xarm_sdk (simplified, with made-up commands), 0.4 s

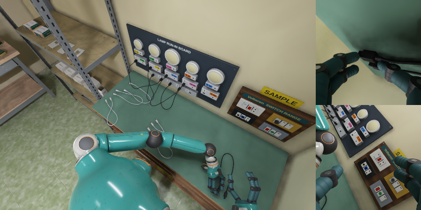R 381 -367 259, 80 60 7, 27 -46 85, 79, tips 0 -48 146, 12 47 147, -12 48 147. L 337 -355 24, -47 -63 -62, 88 -32 -34, 28, tips 0 23 145, 12 -22 147, -12 -22 147. Base. Camera 104 -205 1024, 40 39 -83, 61 -79 -7
right.set_servo_cartesian([380.5, -367.1, 258.9, 85.3, -31.5, 129.2])
right.set_gripper_position(532)
right.move_thumb(0.0, -48.4, 145.8)
right.move_index(11.5, 47.5, 146.8)
right.move_middle(-11.5, 47.8, 146.5)
left.set_servo_cartesian([336.9, -355.5, 24.0, -151.2, 44.8, 91.5])
left.set_gripper_position(188)
left.move_thumb(0.0, 22.9, 145.3)
left.move_index(11.5, -21.9, 146.6)
left.move_middle(-11.5, -22.4, 147.0)
base.move(0.0, 0.0, 0.0)

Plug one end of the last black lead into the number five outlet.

right.set_servo_cartesian([380.6, -367.0, 258.9, 85.3, -31.5, 129.2])
right.set_gripper_position(536)
right.move_thumb(0.0, -48.2, 145.7)
right.move_index(11.5, 47.6, 146.5)
right.move_middle(-11.5, 47.4, 146.4)
left.set_servo_cartesian([337.4, -355.5, 20.3, -151.3, 44.8, 91.5])
left.set_gripper_position(194)
left.move_thumb(0.0, 23.0, 145.3)
left.move_index(11.5, -22.0, 146.5)
left.move_middle(-11.5, -21.9, 147.1)
base.move(0.0, 0.1, 0.0)
